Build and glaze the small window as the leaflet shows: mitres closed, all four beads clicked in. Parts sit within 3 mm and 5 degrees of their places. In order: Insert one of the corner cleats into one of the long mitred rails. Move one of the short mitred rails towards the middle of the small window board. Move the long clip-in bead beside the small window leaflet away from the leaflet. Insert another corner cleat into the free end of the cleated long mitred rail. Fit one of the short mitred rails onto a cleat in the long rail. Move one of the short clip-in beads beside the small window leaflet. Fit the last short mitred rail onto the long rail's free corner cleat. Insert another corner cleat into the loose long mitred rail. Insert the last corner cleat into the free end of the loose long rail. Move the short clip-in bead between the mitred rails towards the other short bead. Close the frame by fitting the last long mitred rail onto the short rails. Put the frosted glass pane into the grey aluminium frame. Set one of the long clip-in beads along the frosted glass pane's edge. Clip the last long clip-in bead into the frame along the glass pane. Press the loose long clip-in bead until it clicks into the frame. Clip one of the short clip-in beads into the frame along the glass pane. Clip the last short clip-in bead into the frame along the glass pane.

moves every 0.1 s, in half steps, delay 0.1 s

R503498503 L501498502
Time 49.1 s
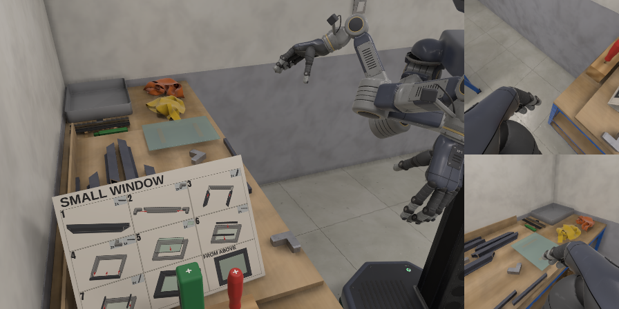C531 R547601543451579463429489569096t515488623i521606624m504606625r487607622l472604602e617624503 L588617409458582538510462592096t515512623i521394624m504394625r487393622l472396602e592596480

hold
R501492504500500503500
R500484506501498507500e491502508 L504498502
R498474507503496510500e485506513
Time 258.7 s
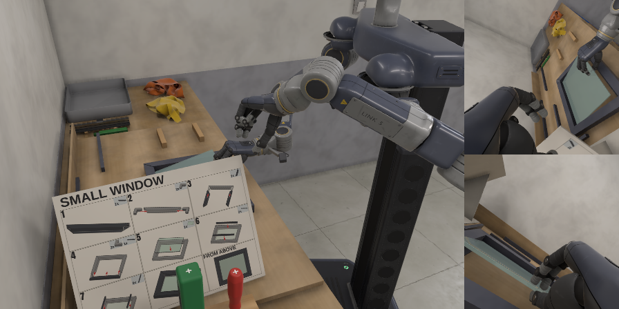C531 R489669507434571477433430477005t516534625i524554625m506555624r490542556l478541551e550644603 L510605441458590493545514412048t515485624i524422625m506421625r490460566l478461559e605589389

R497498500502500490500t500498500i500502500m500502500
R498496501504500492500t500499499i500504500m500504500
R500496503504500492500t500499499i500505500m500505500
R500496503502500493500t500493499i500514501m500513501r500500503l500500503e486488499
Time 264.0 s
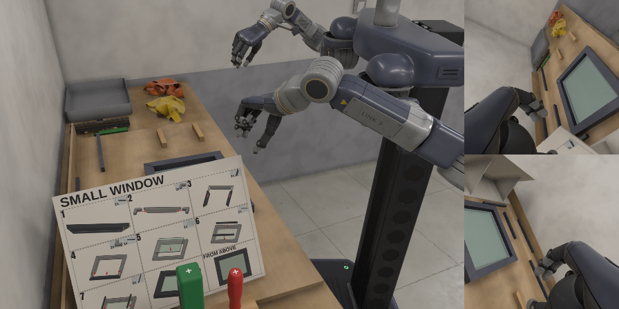C531 R508601574460592504441477423033t515522624i524571625m507571625r490540566l479539560e586597642 L510605441458590493545514412048t515485624i524422625m506421625r490460566l478461559e605589389

R522526586516482500500e545544491
R517522561513486500500e530530493
R510512534507492499500
hold
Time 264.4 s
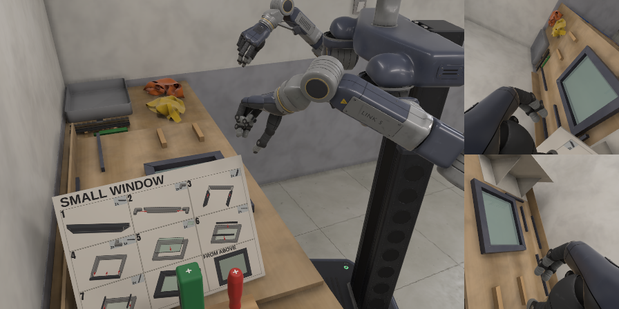C531 R512605591458590508452485414033t515522624i524571625m507571625r490540566l479539560e596608640 L510605441458590493545514412048t515485624i524422625m506421625r490460566l478461559e605589389

hold
hold
R503500500
B503495500
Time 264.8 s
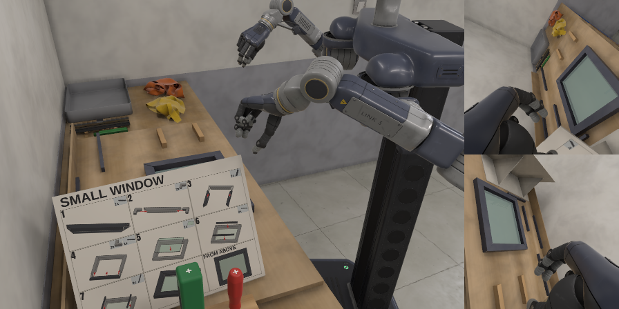C531 R512606591458590508452486413033t515522624i524571625m507571625r490540566l479539560e597609640 L510605441458590493545514412048t515485624i524422625m506421625r490460566l478461559e605589389

R503500500 B508486500
B514475500
B520466500
B524458501
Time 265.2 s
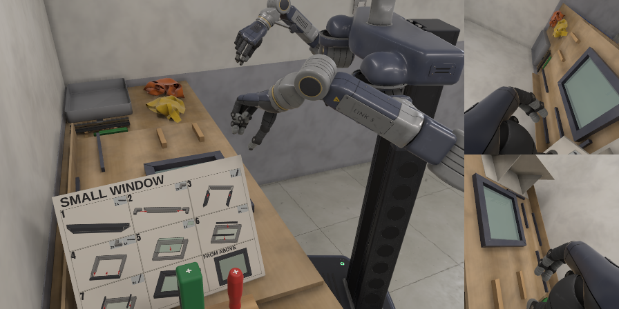C531 R509605598458590509452486413033t515522624i524571625m507571625r490540566l479539560e594609646 L506605447457590494545515412048t515485624i524422625m506421625r490460566l478461559e602589394

B527452501
B530448500
B532445500
B532444500
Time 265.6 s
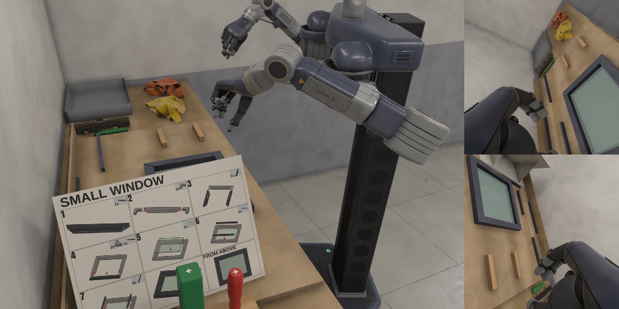C531 R496606621458591508452486413033t515522624i524571625m507571625r490540566l479539560e582609667 L494605471458590493545514412048t515485624i524422625m506421625r490460566l478461559e590589415

B531446500
B529449501
B526454501
B522461500
